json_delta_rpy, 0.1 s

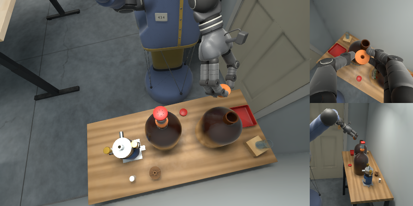R 659 122 332, 64 29 -72, 57 -80 18, 32, tips 0 -28 176, 15 22 177, -15 31 178. Base. Camera 873 -78 753, -39 -6 -92, 5 99 -9

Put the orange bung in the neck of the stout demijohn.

{"arm": {"position": {"x": 9.6, "y": 3.0, "z": -1.4}, "grip": 0.12, "index": {"index_x": 0.0, "index_y": 0.5, "index_z": 1.0}}}
